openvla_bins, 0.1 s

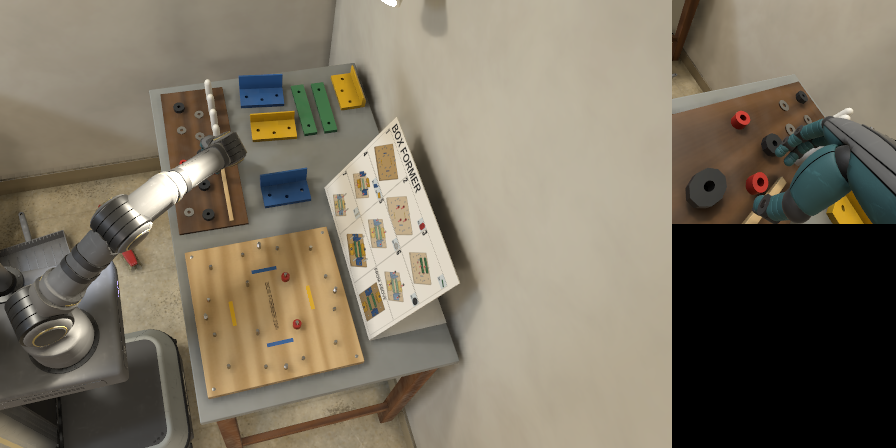R -311 -156 1563, -9 47 88, -45 -81 39, 43, tips 13 12 104, 20 68 105, 5 68 105. Base. Camera 1375, 9 -47 -88

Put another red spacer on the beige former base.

128 131 133 128 128 128 66 128 131 128 128 125 128 128 125 128 128 128 128
